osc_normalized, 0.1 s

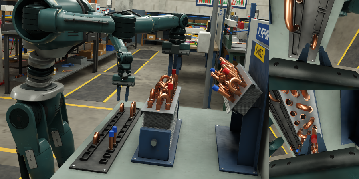R 535 54 280, 0 0 -100, 100 -1 0, 17. L 270 340 68, -1 0 -100, -100 -1 1, 29. Base. Camera 626 -1542 536, -15 97 -21, 98 17 6

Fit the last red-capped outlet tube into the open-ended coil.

[0.001, 0.000, -0.025, -0.004, 0.019, 0.013, 0.99, 0.000, 0.000, -0.037, -0.008, -0.011, -0.014, 0.47, 0.000, 0.000, 0.000]
